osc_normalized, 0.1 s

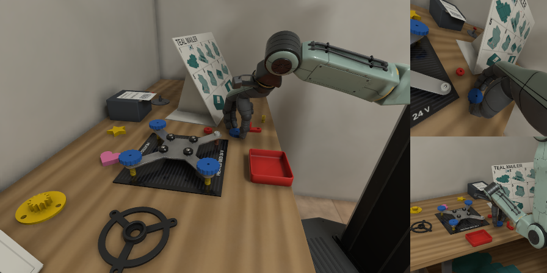R 409 -193 25, 0 0 -100, 18 -98 0, 49, tips 19 22 149, 31 89 150, 8 90 150, -13 51 69. Camera 611 375 317, -16 -86 -48, -99 17 2

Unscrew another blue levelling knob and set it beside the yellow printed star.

[0.003, 0.001, 0.068, -0.002, -0.005, -0.056, -0.03, -0.001, 0.010, 0.000, 0.000, 0.000, 0.000, 0.000, -0.006, 0.000, 0.000, -0.008, 0.011]
